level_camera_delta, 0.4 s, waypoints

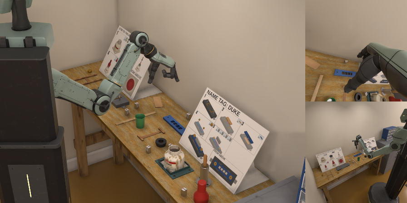R 55 1121 2066, 0 100 0, 99 0 14, 80, tips 20 -13 147, 20 121 150, 8 52 90, -13 48 80. Base. Camera 1366, 0 52 86, 100 0 0

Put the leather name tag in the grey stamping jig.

R489490613500502500501t500500500i500504498m500500500r500500500 B500500500
